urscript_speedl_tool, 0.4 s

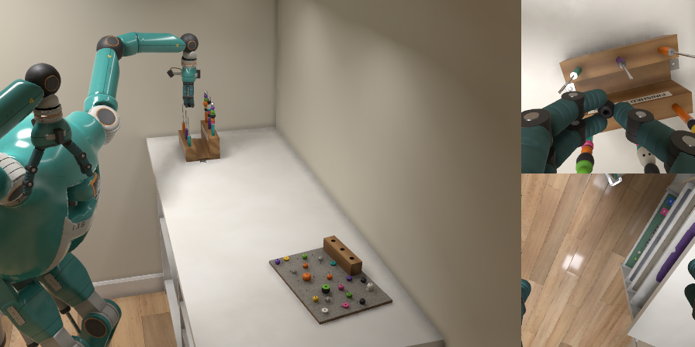R -463 606 1244, -1 100 0, 70 0 71, 126, tips 0 -75 146, 12 74 147, -12 74 147. L -273 756 2233, -3 100 2, 3 -2 100, 4, tips 0 12 146, 12 -9 147, -12 -8 147. Base. Camera 1772, 0 43 90, 100 0 0

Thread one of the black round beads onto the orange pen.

speedl(in_tool([0.000, 0.000, 0.000, 0.00, 0.00, 0.00]), a=5) # right
rq_move(0) # right
set_thumb([0.000, 0.000, 0.000]) # right
set_index([0.000, 0.000, 0.000]) # right
set_middle([0.000, 0.000, 0.000]) # right
speedl(in_tool([0.074, 0.155, 0.022, 0.00, 0.02, 0.12]), a=5) # left
rq_move(255) # left
set_thumb([0.000, 0.000, 0.000]) # left
set_index([0.000, 0.000, 0.000]) # left
set_middle([0.000, 0.000, 0.000]) # left
set_base([0.000, 0.000, 0.000])
